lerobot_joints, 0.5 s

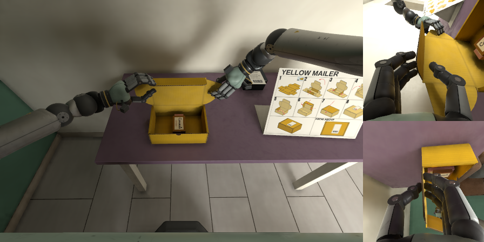R joints 100 33 -121 67 -38 47 -39, 673 -144 162, 0 63 -78, -100 -2 -1, 0, tips 0 -9 144, 23 7 146, 0 7 146, -23 7 146. L joints 48 62 -68 103 -1 27 68, 611 115 248, 42 -91 -2, -6 -1 -100, 23, tips 0 21 145, 23 -25 145, 0 -20 147, -23 -20 146. Torso joints 718. Base. Head 0 52. Camera 131 0 657, 61 0 -79, 0 -100 0
{"right_j1.pos": 100.2, "right_j2.pos": 32.8, "right_j3.pos": -120.5, "right_j4.pos": 66.9, "right_j5.pos": -38.5, "right_j6.pos": 46.6, "right_j7.pos": -38.9, "right_grip.pos": 0, "right_thumb_x.pos": 0.0, "right_thumb_y.pos": -8.7, "right_thumb_z.pos": 144.0, "right_index_x.pos": 23.0, "right_index_y.pos": 7.1, "right_index_z.pos": 145.8, "right_middle_x.pos": 0.0, "right_middle_y.pos": 6.8, "right_middle_z.pos": 146.3, "right_ring_x.pos": -23.0, "right_ring_y.pos": 7.1, "right_ring_z.pos": 146.3, "left_j1.pos": 48.0, "left_j2.pos": 61.6, "left_j3.pos": -67.7, "left_j4.pos": 102.9, "left_j5.pos": -1.5, "left_j6.pos": 27.0, "left_j7.pos": 68.1, "left_grip.pos": 19, "left_thumb_x.pos": 0.0, "left_thumb_y.pos": 21.1, "left_thumb_z.pos": 145.0, "left_index_x.pos": 23.0, "left_index_y.pos": -24.6, "left_index_z.pos": 144.9, "left_middle_x.pos": 0.0, "left_middle_y.pos": -20.0, "left_middle_z.pos": 146.6, "left_ring_x.pos": -23.0, "left_ring_y.pos": -19.7, "left_ring_z.pos": 146.4, "t1.pos": 717.9, "forward.pos": 0.0, "left.pos": 0.0, "turn_left.pos": 0.0, "pan.pos": 0.0, "tilt.pos": 52.1}

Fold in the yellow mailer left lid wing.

{"right_j1.pos": 100.1, "right_j2.pos": 32.7, "right_j3.pos": -120.5, "right_j4.pos": 66.7, "right_j5.pos": -38.4, "right_j6.pos": 46.7, "right_j7.pos": -38.9, "right_grip.pos": 0, "right_thumb_x.pos": 0.0, "right_thumb_y.pos": 3.9, "right_thumb_z.pos": 137.5, "right_index_x.pos": 23.0, "right_index_y.pos": 0.9, "right_index_z.pos": 143.2, "right_middle_x.pos": 0.0, "right_middle_y.pos": -3.0, "right_middle_z.pos": 141.7, "right_ring_x.pos": -23.0, "right_ring_y.pos": 0.9, "right_ring_z.pos": 143.9, "left_j1.pos": 56.6, "left_j2.pos": 67.1, "left_j3.pos": -69.5, "left_j4.pos": 96.4, "left_j5.pos": -15.0, "left_j6.pos": 43.0, "left_j7.pos": 58.6, "left_grip.pos": 22, "left_thumb_x.pos": 0.0, "left_thumb_y.pos": 23.6, "left_thumb_z.pos": 144.9, "left_index_x.pos": 23.0, "left_index_y.pos": -21.7, "left_index_z.pos": 146.9, "left_middle_x.pos": 0.0, "left_middle_y.pos": -21.5, "left_middle_z.pos": 146.2, "left_ring_x.pos": -23.0, "left_ring_y.pos": -21.7, "left_ring_z.pos": 146.4, "t1.pos": 717.9, "forward.pos": 0.0, "left.pos": 0.0, "turn_left.pos": 0.0, "pan.pos": 0.0, "tilt.pos": 52.1}
